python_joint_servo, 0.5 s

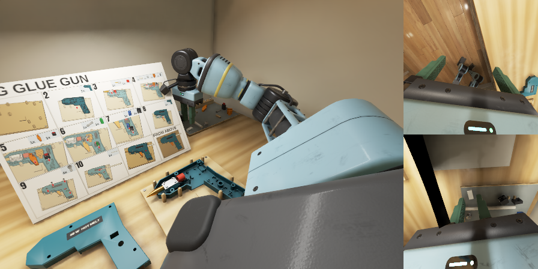R joints 76 82 -17 88 83 -112 -67, 438 -605 61, -1 0 -100, 93 -37 -1, 27. L joints 150 53 -83 112 -68 107 -92, 455 252 166, 0 0 -100, 41 -91 0, 110. Torso joints 231. Base. Head -70 34. Camera 197 -84 369, 28 -78 -55, -94 -34 0
right.servo_j([1.325, 1.432, -0.302, 1.543, 1.447, -1.947, -1.172])
right.gripper.move(0.027)
left.servo_j([2.610, 0.927, -1.453, 1.962, -1.181, 1.864, -1.611])
left.gripper.move(0.110)
torso.move(0.231)
base.move(0.000, 0.000, 0.000)
head.move(-1.226, 0.585)

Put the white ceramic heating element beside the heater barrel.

right.servo_j([1.202, 1.491, -0.309, 1.569, 1.495, -1.815, -1.157])
right.gripper.move(0.020)
left.servo_j([2.610, 0.927, -1.453, 1.962, -1.181, 1.864, -1.612])
head.move(-1.225, 0.585)
